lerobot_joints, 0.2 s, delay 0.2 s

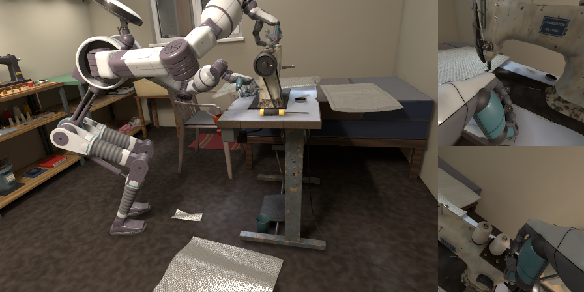R joints 129 45 -59 94 58 -101 54, 866 -272 1031, 0 -1 -100, 96 -28 0, 4, tips 25 40 134, 27 73 136, 8 56 79. L joints 86 28 -49 111 27 -71 90, 820 -59 760, 18 -64 -75, -96 -27 0, 8, tips 25 -37 133, 27 -76 135, 9 -56 78. Torso joints 214. Base. Camera 522 -1602 1132, 6 92 -39, 99 -10 -8
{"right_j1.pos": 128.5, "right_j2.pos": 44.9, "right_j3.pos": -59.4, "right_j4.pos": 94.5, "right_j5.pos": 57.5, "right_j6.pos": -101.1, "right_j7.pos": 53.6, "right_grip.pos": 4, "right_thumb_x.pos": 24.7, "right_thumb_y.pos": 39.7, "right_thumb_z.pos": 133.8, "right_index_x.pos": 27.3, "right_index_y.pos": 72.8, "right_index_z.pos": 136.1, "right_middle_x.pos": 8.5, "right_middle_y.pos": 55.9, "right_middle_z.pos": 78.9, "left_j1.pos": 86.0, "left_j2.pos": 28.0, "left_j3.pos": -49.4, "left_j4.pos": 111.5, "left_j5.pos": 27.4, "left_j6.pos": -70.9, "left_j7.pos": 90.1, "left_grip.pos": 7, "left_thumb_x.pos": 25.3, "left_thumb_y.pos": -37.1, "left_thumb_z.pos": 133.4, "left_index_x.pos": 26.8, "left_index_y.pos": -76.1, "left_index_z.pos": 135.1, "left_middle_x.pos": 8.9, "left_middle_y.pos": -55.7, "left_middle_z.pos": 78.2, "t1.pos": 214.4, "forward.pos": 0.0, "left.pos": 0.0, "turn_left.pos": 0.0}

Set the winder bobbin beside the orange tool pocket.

{"right_j1.pos": 128.6, "right_j2.pos": 44.8, "right_j3.pos": -59.3, "right_j4.pos": 94.3, "right_j5.pos": 57.4, "right_j6.pos": -101.2, "right_j7.pos": 53.5, "right_grip.pos": 0, "right_thumb_x.pos": 25.9, "right_thumb_y.pos": 48.6, "right_thumb_z.pos": 129.9, "right_index_x.pos": 27.9, "right_index_y.pos": 64.7, "right_index_z.pos": 131.3, "right_middle_x.pos": 8.5, "right_middle_y.pos": 56.0, "right_middle_z.pos": 79.0, "left_j1.pos": 86.0, "left_j2.pos": 28.0, "left_j3.pos": -49.4, "left_j4.pos": 111.5, "left_j5.pos": 27.4, "left_j6.pos": -70.9, "left_j7.pos": 90.1, "left_grip.pos": 0, "left_thumb_x.pos": 25.8, "left_thumb_y.pos": -41.5, "left_thumb_z.pos": 132.0, "left_index_x.pos": 27.6, "left_index_y.pos": -71.2, "left_index_z.pos": 133.1, "left_middle_x.pos": 8.9, "left_middle_y.pos": -55.8, "left_middle_z.pos": 78.5, "t1.pos": 214.4, "forward.pos": -0.1, "left.pos": 0.1, "turn_left.pos": 0.0}
